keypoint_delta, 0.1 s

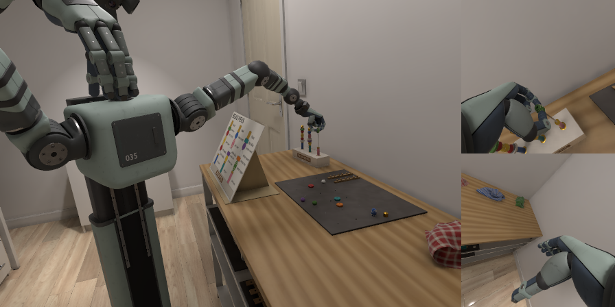R -148 15 373, 0 100 0, 70 0 -71, 81, tips 13 -10 103, 18 89 104, 3 90 105, -11 90 102. L 361 325 1318, 11 97 -21, -90 1 -44, 4, tips 15 -26 90, 16 -49 91, 6 -38 54, -9 -35 49. Base. Camera 482, -3 28 96, 100 9 0

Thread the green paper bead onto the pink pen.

R500500499500501501500501501 L500517499504499503496499499t501496499i501504498m500500500r500500500 B500500500
